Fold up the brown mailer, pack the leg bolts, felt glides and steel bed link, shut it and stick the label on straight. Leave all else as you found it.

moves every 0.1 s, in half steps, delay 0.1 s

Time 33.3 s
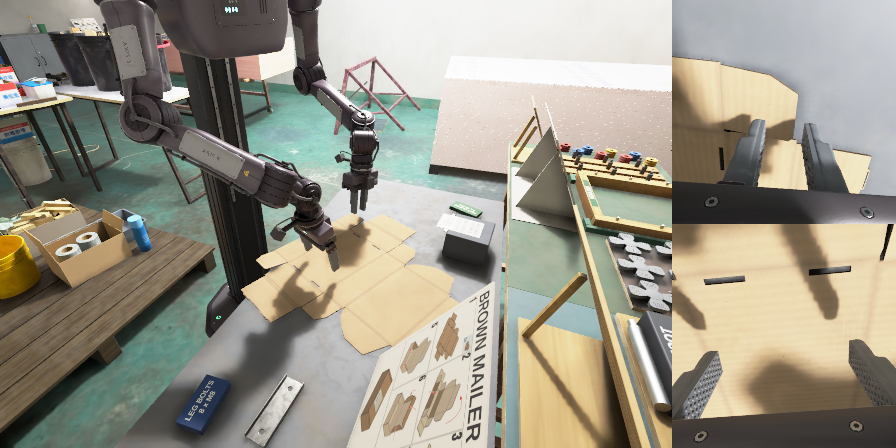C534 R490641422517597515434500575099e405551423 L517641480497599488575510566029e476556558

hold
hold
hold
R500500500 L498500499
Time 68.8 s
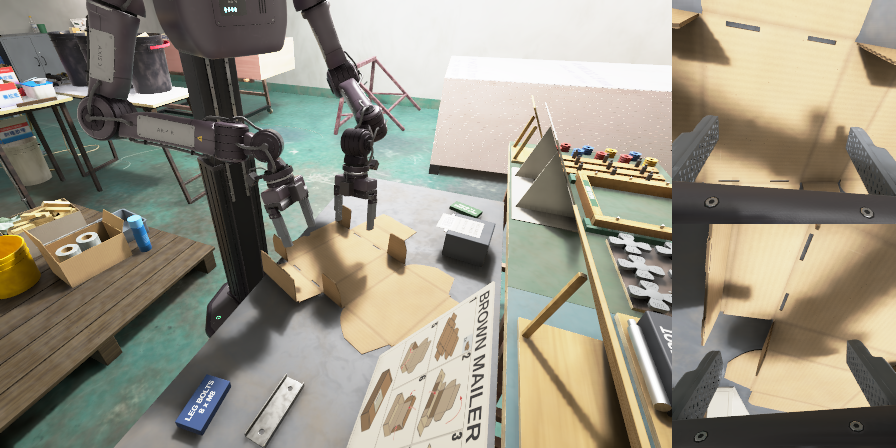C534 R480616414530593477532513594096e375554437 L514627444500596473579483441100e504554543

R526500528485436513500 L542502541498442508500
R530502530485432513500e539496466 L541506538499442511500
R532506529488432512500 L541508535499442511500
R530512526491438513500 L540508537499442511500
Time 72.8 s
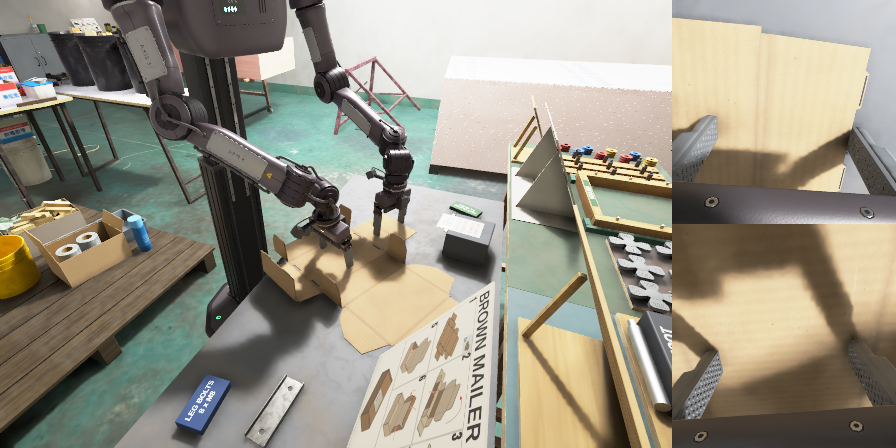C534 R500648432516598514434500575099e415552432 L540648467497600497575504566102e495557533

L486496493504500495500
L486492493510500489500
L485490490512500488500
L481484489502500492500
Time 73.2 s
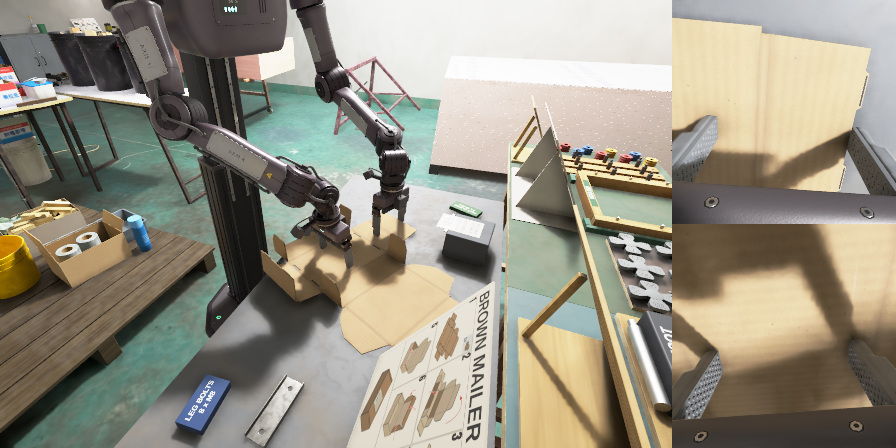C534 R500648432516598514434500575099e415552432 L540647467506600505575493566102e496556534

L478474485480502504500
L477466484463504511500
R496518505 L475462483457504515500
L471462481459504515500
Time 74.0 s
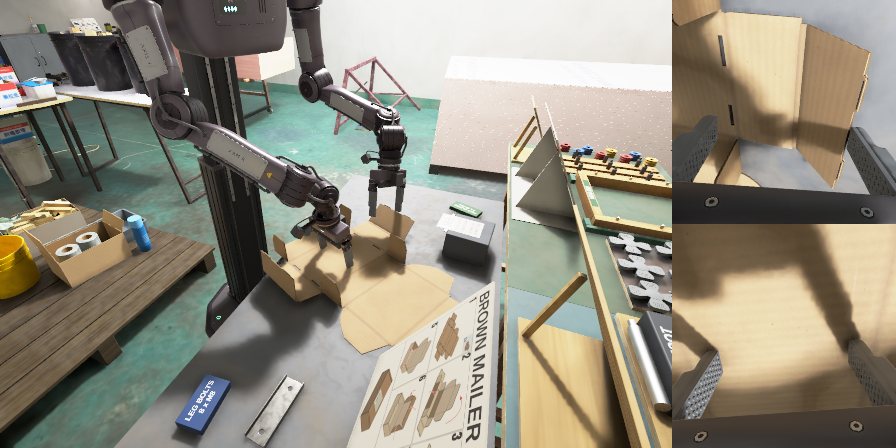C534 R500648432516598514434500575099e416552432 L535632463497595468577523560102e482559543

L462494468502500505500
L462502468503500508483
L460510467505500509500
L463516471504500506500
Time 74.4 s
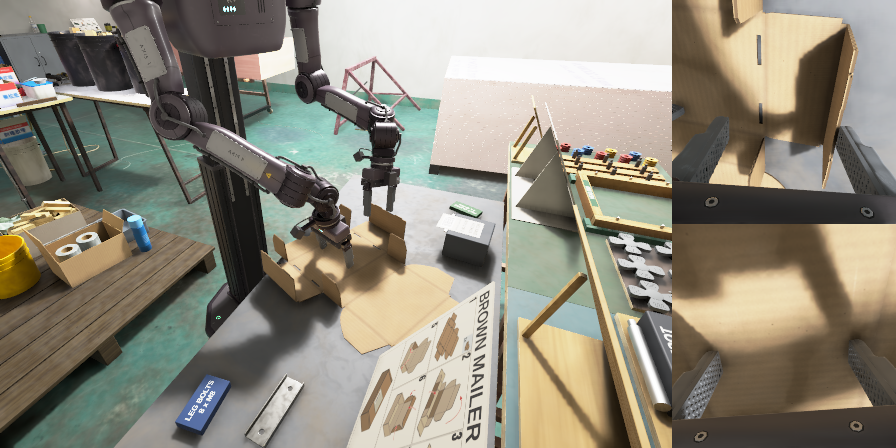C534 R500648432517597515434500575099e416552432 L528629457496596473576521561084e480559539

L468524475502500505500
L474528481
L480534486
L483530485
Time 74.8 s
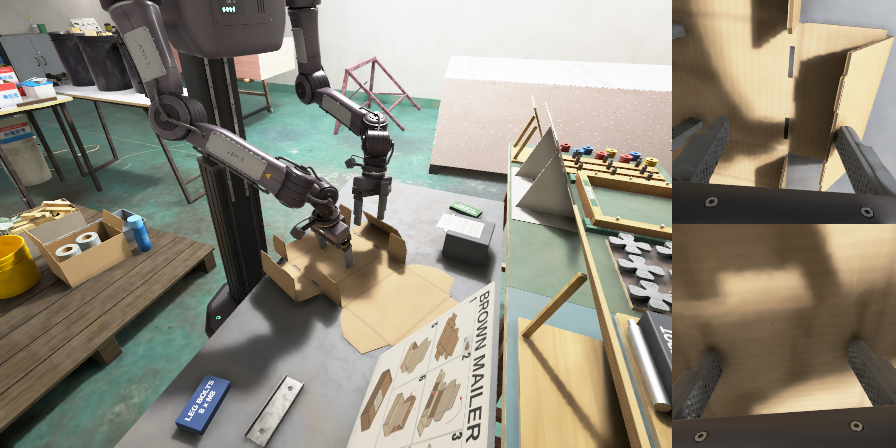C534 R500648432517597515434500575099e415552432 L522635452494596474576521562084e481559537

L484528488
L487528491
L490530493
L501516503
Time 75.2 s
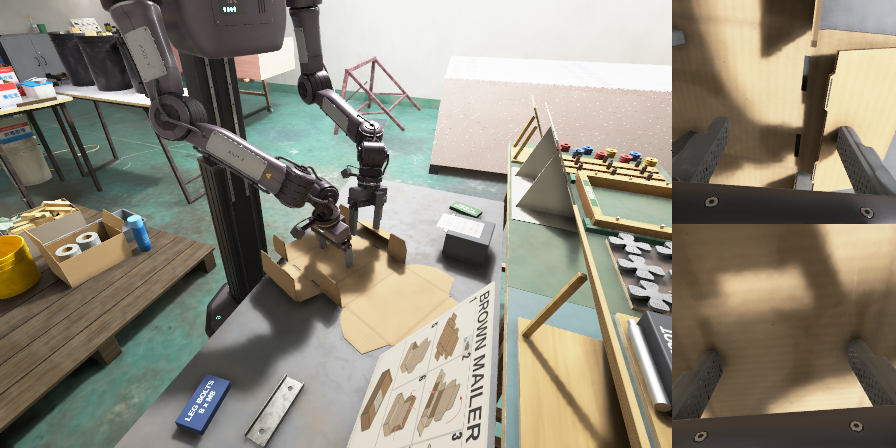C534 R500648432517598515434500575099e415552432 L519641449494596474576522562084e483559537

L522482520
L547470541495500497500
L568488560487500489500
L564506560486500488500
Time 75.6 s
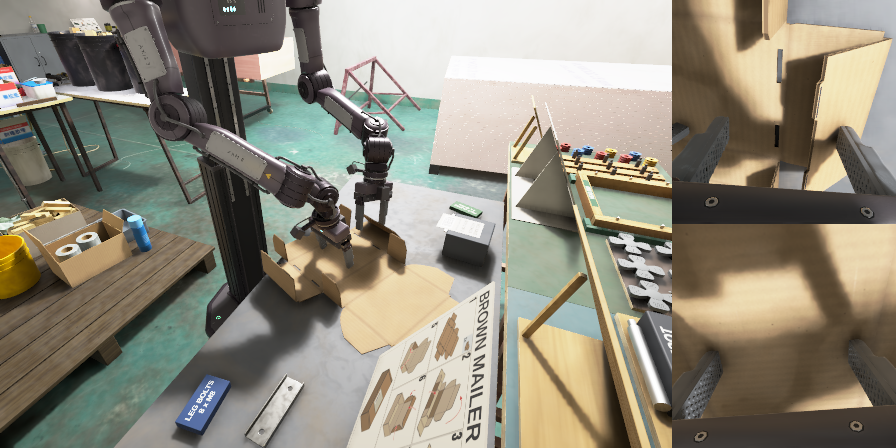C534 R500648432517597515434500575099e416552432 L529638458498595469576521561084e483559543

L533504532490502493500
L510500507
hold
hold
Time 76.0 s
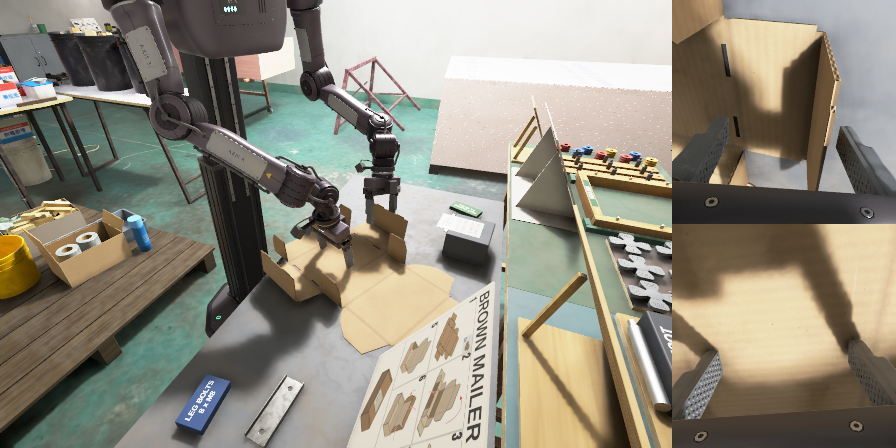C534 R500648432517598515434500575099e416552432 L533638462500594465578522559084e484558546

hold
hold
L498504499
L495522496503500504500
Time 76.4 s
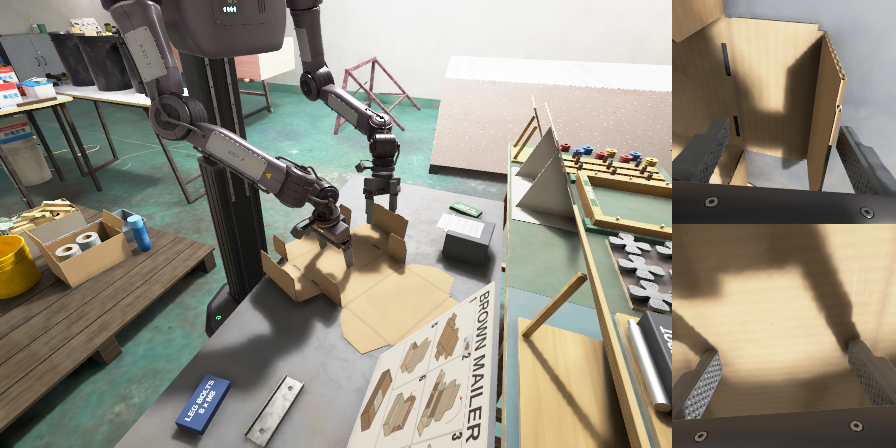C534 R500648432517598515434500575099e416552432 L533639462500594465578522559084e484558546

L493538492508500506500
L490538488514498507500
L490528488519498507500
L486512487513500504500
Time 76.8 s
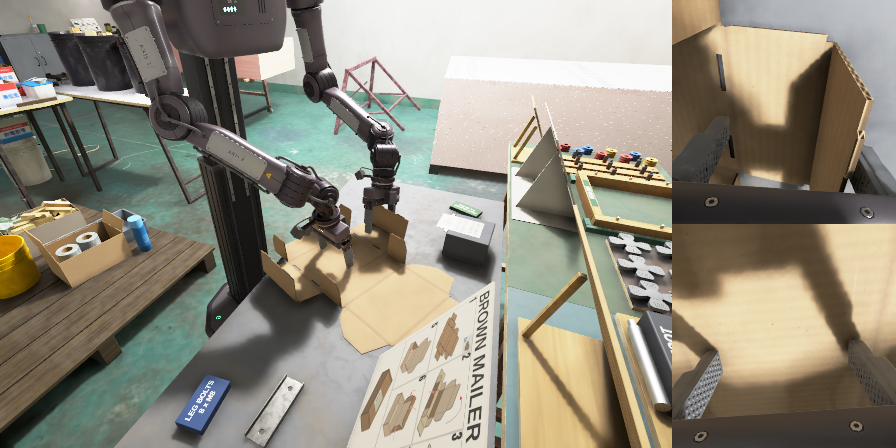C534 R500648432517598515434500575099e415552432 L531646460496597475576519562084e487558539

L484504488
L484504488499500502500
L484502488
L486494488495500502500
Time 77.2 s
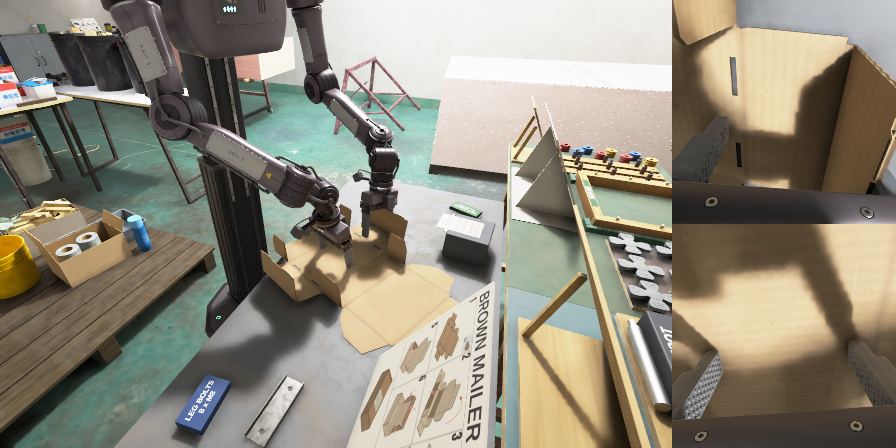C534 R500648432516598514434500575099e416552432 L530646458496597478575517563086e487558537

L487484491492502503500
L485472490487504500500
L481468488482502496500
L478468485479502492500
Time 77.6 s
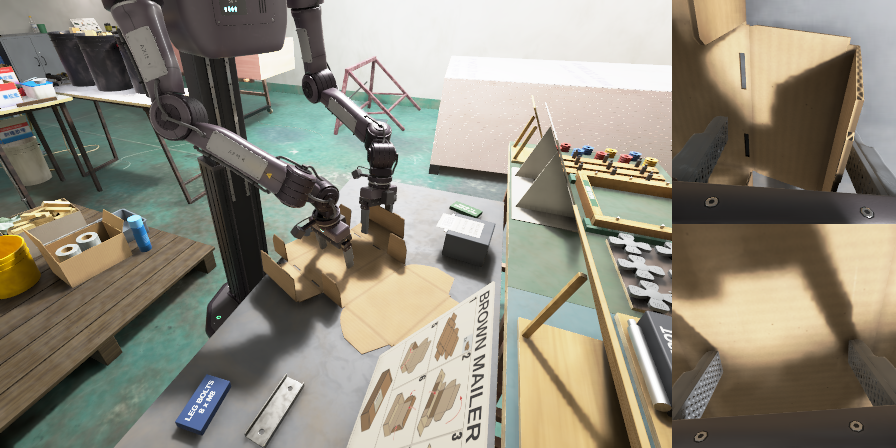C534 R500648432516598514434500575099e415552432 L529641457499596471576520562086e484559542

L473468482479504492500e481498538
L469468478482504496500
L464470473483504498500
L460476469481506502500
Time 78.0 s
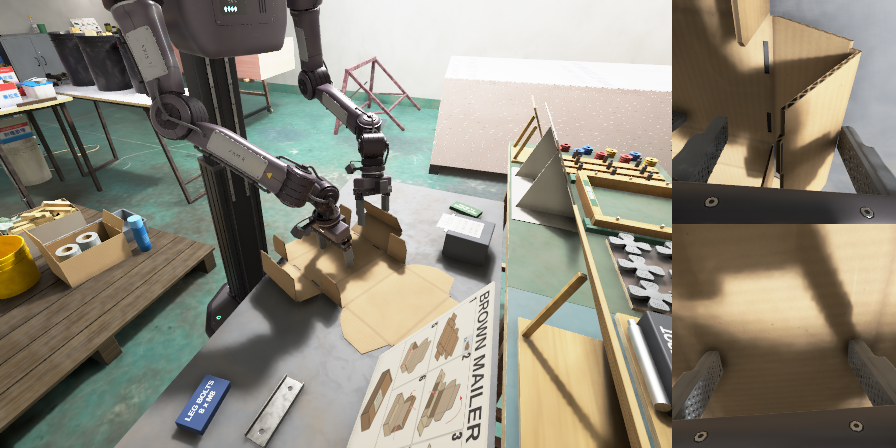C534 R500648432516598514434500575099e416552432 L525633455505591459579521558086e480558550

L456480467479508506500
L453488464478508509500
L454498466479508510500
L461510479487508509500
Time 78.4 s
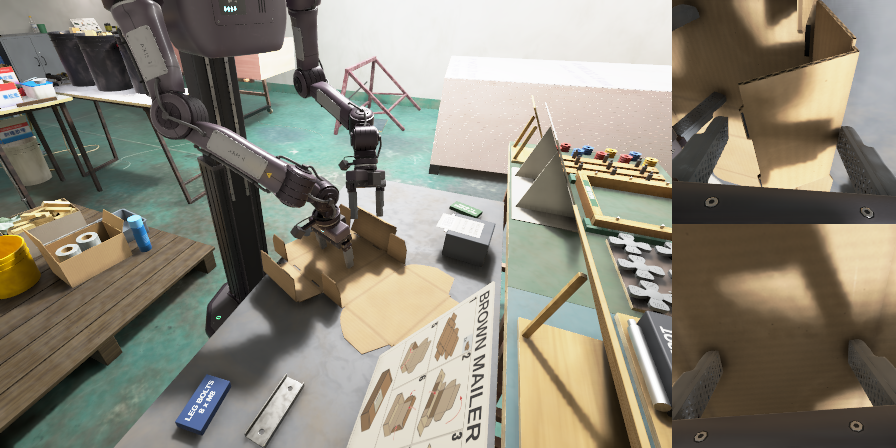C534 R500648432516598514434500575099e416552432 L520627450504586449581528552085e476558552

hold
hold
hold
L498530508506498510500
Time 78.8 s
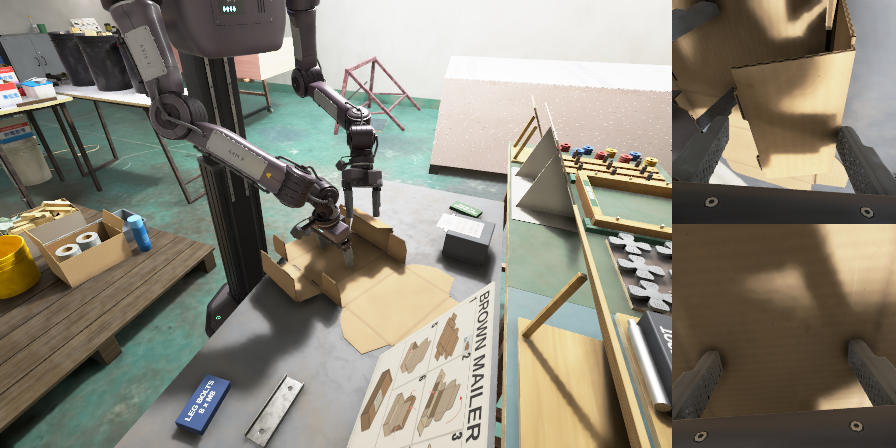C534 R500648432517598515434500575099e416552432 L518626449504584447582528550084e476558552

L511536519513496509500
L523544525519494507500
R496514503 L530542530522494504507
R497490501 L528500525519492494500
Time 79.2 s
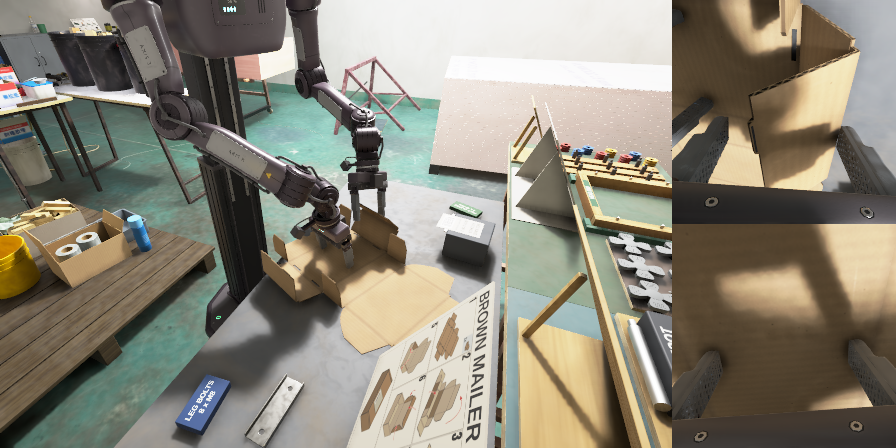C534 R500648432516598514434500575099e415552432 L525632454506592460579520558085e480558550

R500460496499500497500 L522448518513492482510
R491430487492500494500 L507426508508496479500
R473418482483500489500 L487436498506504483509
R465416476477502489500 L478456487508524484500
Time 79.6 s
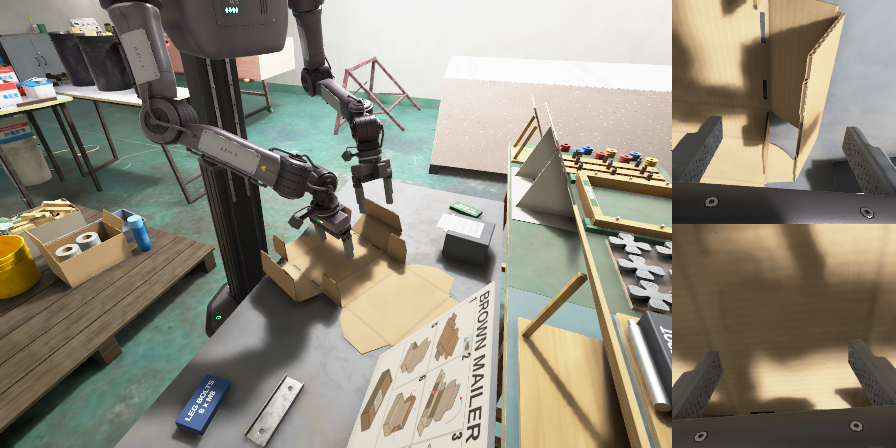C534 R497633429522597506434510575099e405554431 L527619455520593468581503559096e483556556

R467422473477504489500 L474474476509544482500
R471440472483512489500 L475490474511556483500
R472456475491520491500 L475496474511560483500
R469468473498534490500 L473498478510560485500
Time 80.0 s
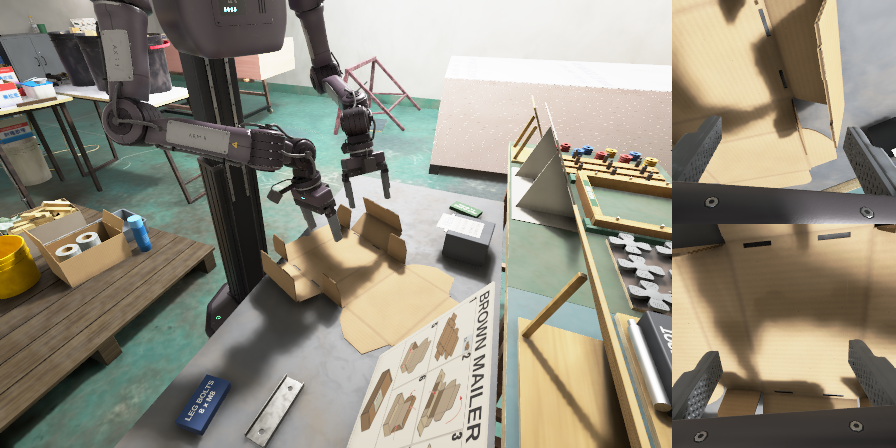C534 R490620423529595492445523580099e391553428 L521616450519593467597487520096e493555555

R463476471503546488500 L472500480510560485503
R461484470508558488500 L469500476511564483500
R460490469512566488500 L465502472511568483500
R462496468514564489500 L467506473512568486500
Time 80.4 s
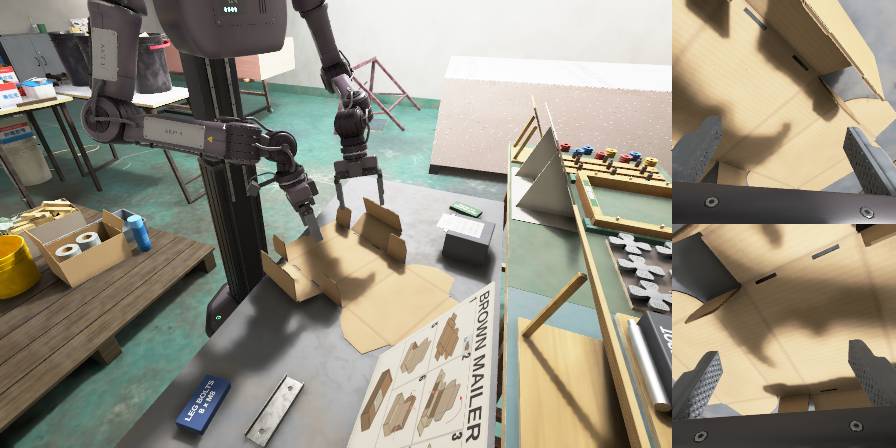C534 R482617416532594485488519597099e379553432 L514617444514593467592475469099e501553550

R468500471514560489497 L469512476512562490504
R469500473512558488500 L471518477510554494500
R468500475512558488500 L472522480509546495500
R466498474514560489500 L474526481509534500500
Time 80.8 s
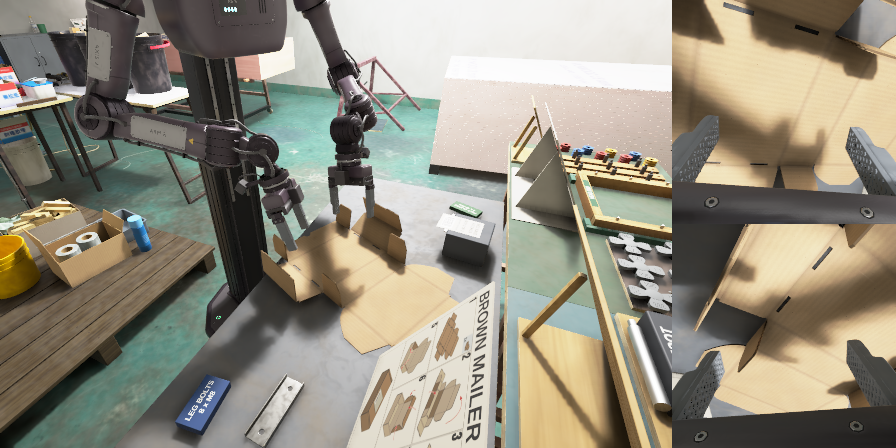C534 R476617410533593481528509595096e372554440 L509621439507595470573475437100e506553541

R466500474514560489500 L477532484508524506500
R468508475516556490500 L478542485510516512500
R469518476518550491494 L480556486512510517500
R478536485517534493500 L480570481514504522500
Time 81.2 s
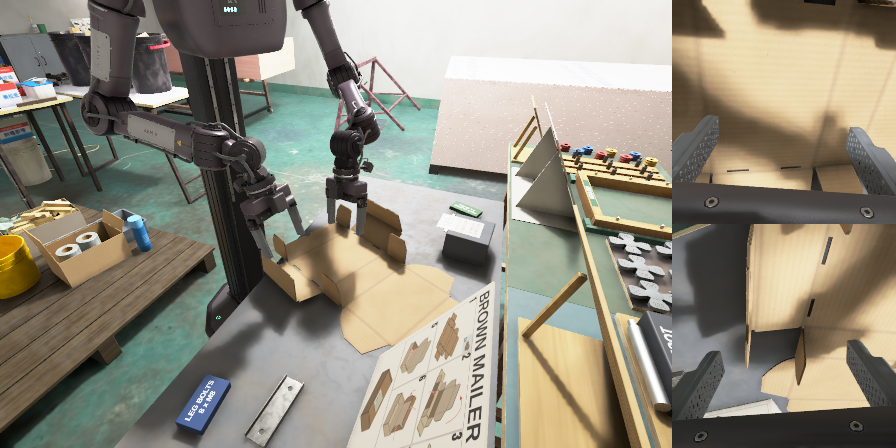C534 R469619404531593480566494575090e370555451 L504631435495597477565486426100e504553530

R488550492516516495494 L477578480515502523500
R493572496520502496500 L482552487512500517500
R496588500522496495500 L492518498
R497562505515496496500
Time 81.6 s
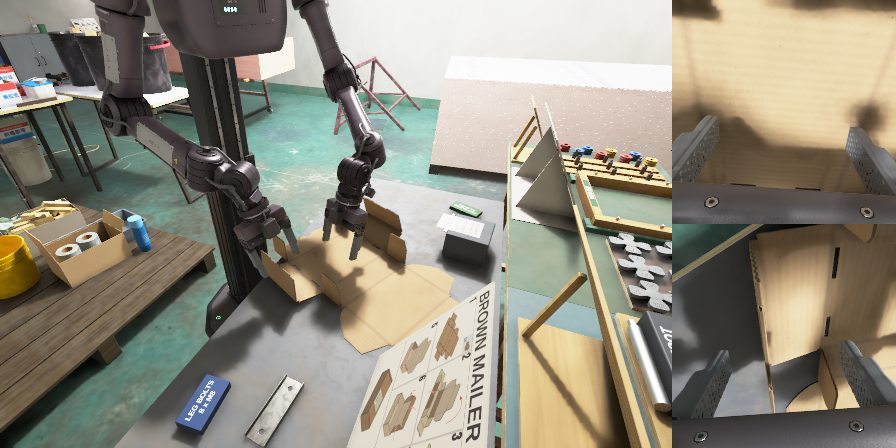C534 R467635403533594492570481569084e378557454 L501642432483597485566500425100e502552517

R499520506505498498500
R500500504 L500498504
hold
hold
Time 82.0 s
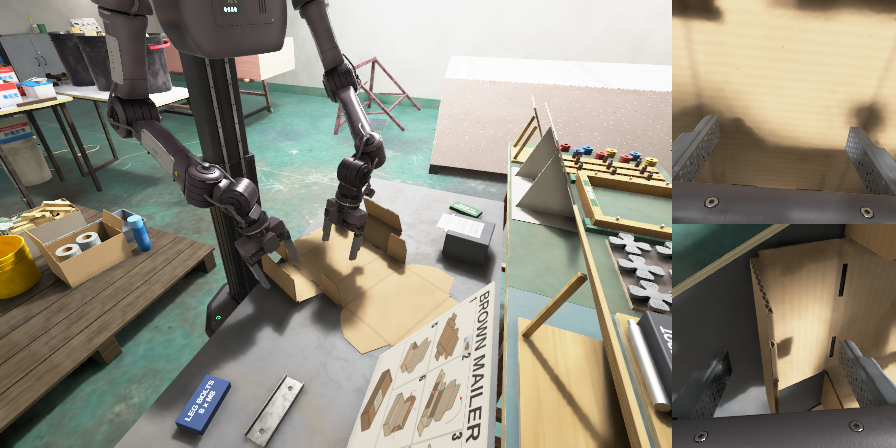C534 R467638403534594495569478569084e379558454 L501642432483597485566500425100e502552517

hold
R498498504
L500498504
hold
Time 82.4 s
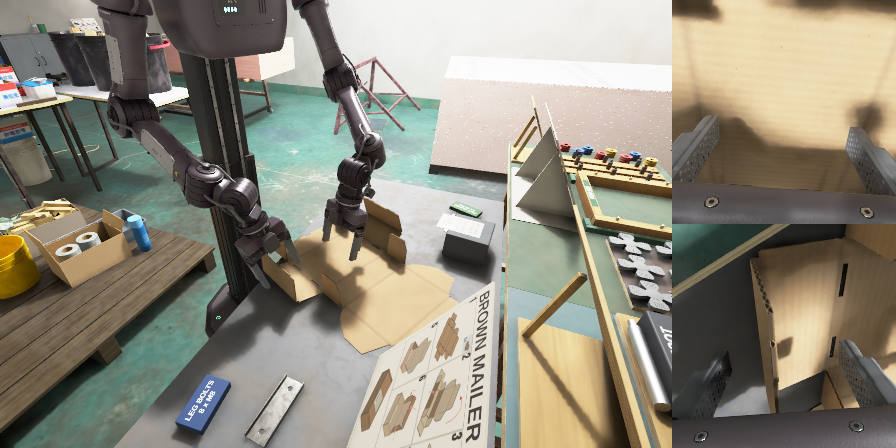C534 R467637403534594495569478569084e379558454 L501642432483597485566500425100e502552517

hold
hold
R511516514502500501500 L496516505
R520528523504500502500 L494532508
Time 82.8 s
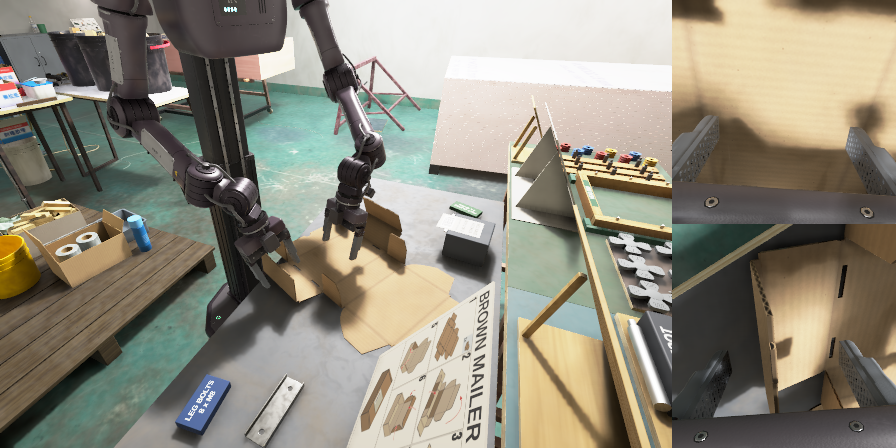C534 R468639405534594495569478569084e380558454 L501643433483597485566500425100e502552517

R514518516 L496530507
R504504506 L499522506
L498518504
R499500502 L497520505
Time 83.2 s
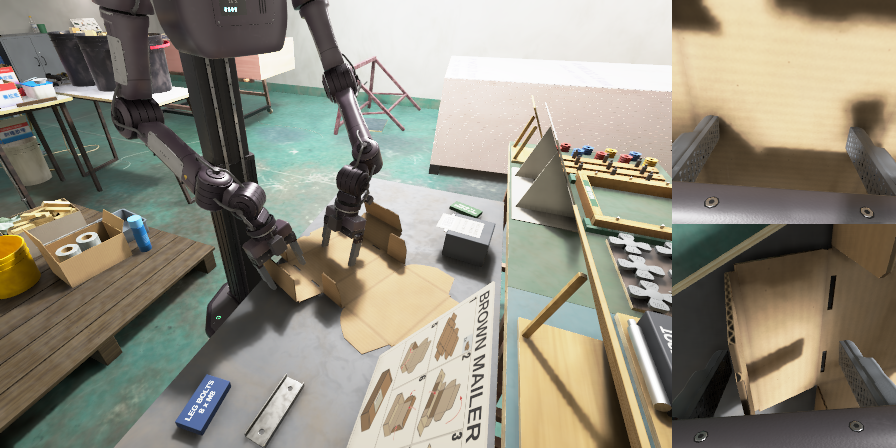C534 R470641407534594496569478569084e381558454 L500648433483597485566500425100e502552516

R508504506 L497522505
R517502511
R520488514496500498500
R517474515494500495500
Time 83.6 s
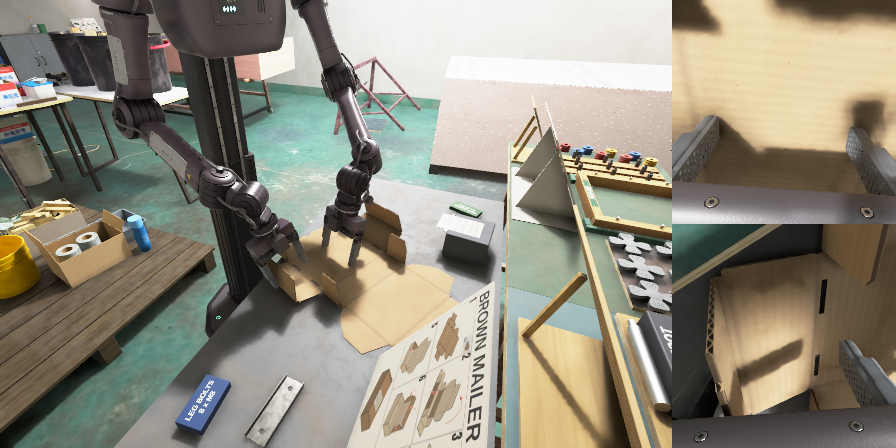C534 R472641408533594495570479568085e382558454 L500648433483597485566500425100e502552515

R522466520495498491500
R523466522496496489500
R525468526497496487500
R527474527498496486500
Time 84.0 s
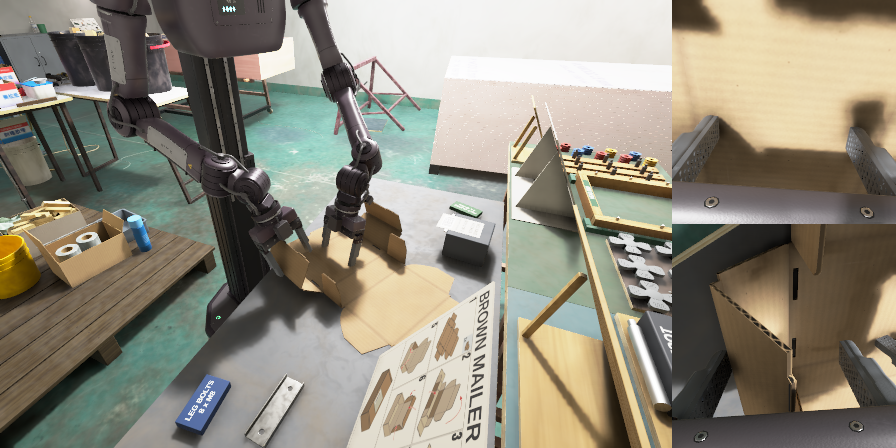C534 R476634412540591491568477570084e378558456 L500648433483597485566500425100e502552515

R526478524499496484500
R523482522501494485500
R521486521501494485500
R516490517502496487500
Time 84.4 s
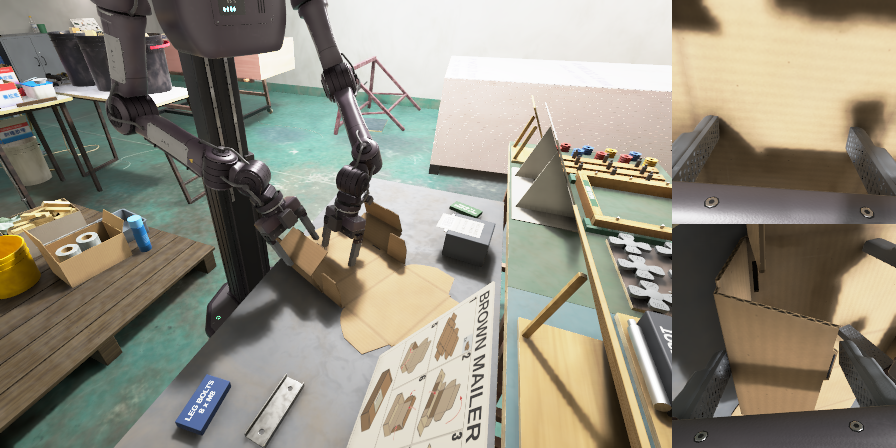C534 R480630417550586492562470573084e376557459 L500648433483597485566500425100e502552515

R502498501503500499500
R483508480501502512500
R469520467499506520500
R462520459497508525508
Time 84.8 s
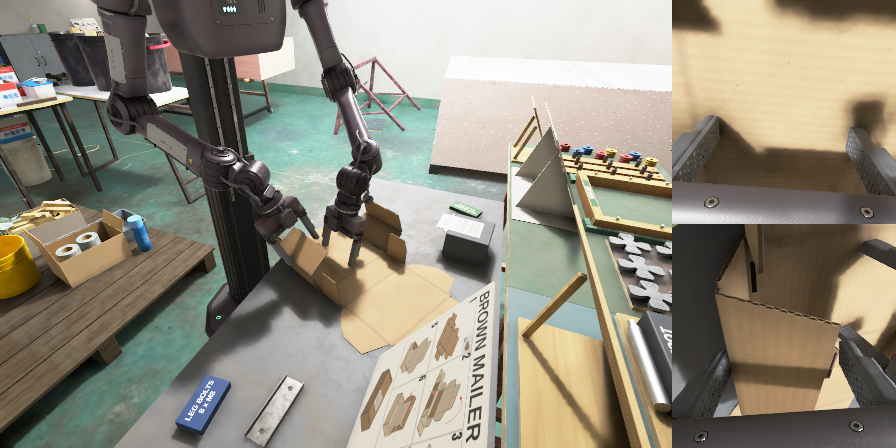C534 R478631414545589492565474571084e377557457 L500648433483597485566500425100e502552515

R465486463489508523500
R476444472480510517510
R486426497480510514500
R492428521483508512504
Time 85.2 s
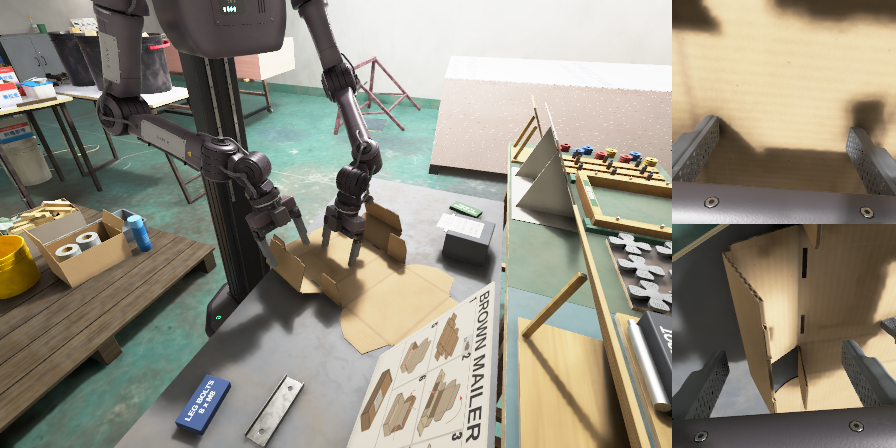C534 R472622409530593478573492568094e372556452 L500648433483597485566500425100e502552515

R477454547491504509500
R455484565498502508493
R447502572
R448508570500502504471e458468455
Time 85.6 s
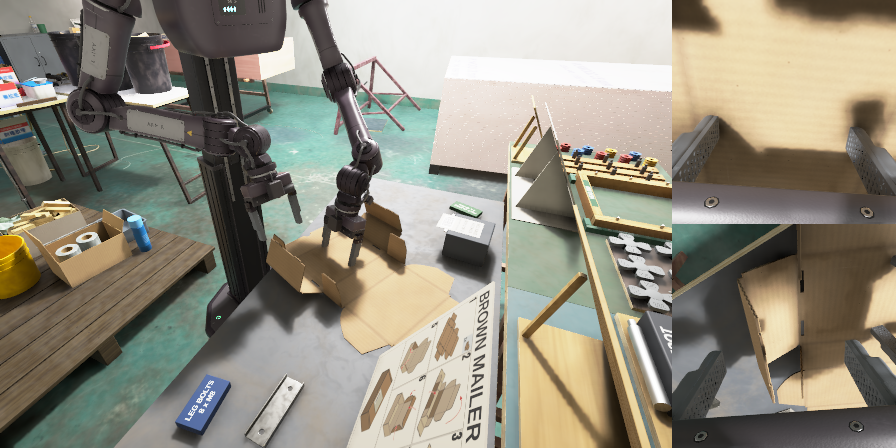C534 R464617422525593474575499567087e362550444 L500648433483597485566500425100e502552515

R454514567502502505500e473474455
R461522561505500504460e485484471
R467530557505500504500e492492485
R472534553505500504460e498498495
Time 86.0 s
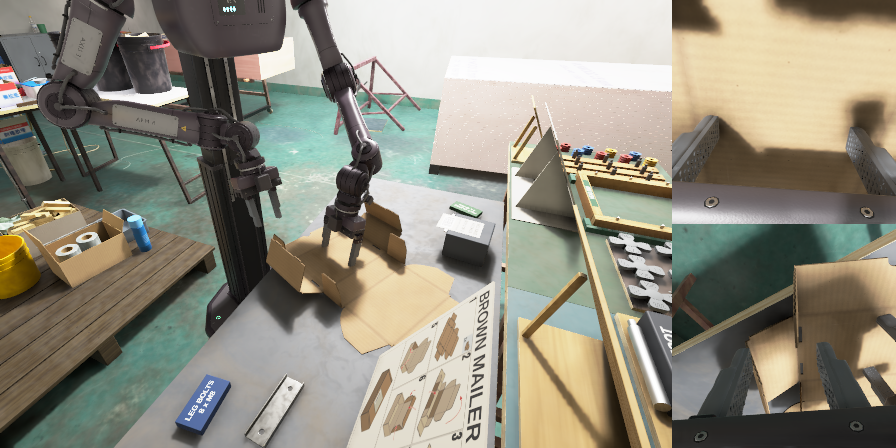C534 R454621436521595476575500566035e357546437 L500648433483597485566500425100e502552515

R476534548505500504500
R481534539505500504479
R490538524506498505500
R497542510508500506500
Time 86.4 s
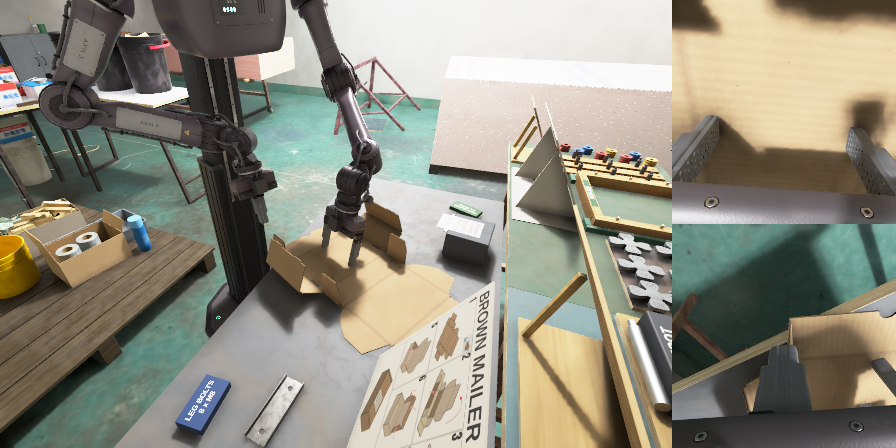C534 R450629444518596480575500566000e358547439 L500648433483597485566500425100e502552515

R504544497508500506500
R508542493506500505500
R505526494505500504500
hold
